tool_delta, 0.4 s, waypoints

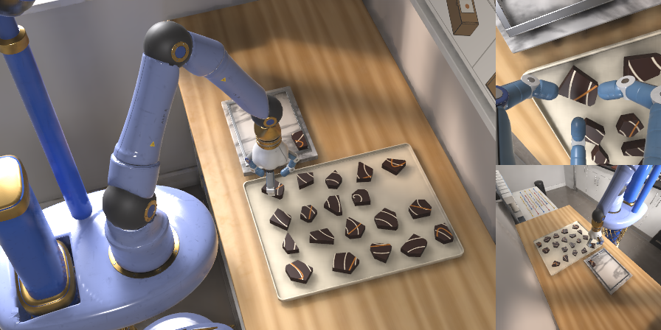R -59 1545 1225, 0 100 0, 84 0 -55, 48, tips 0 -32 133, 28 16 133, -27 16 133. Base. Camera 2428, -6 77 64, 100 8 0

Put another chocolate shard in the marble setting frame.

R499500527500500500501t500500501i500501501m499500501 B500500500
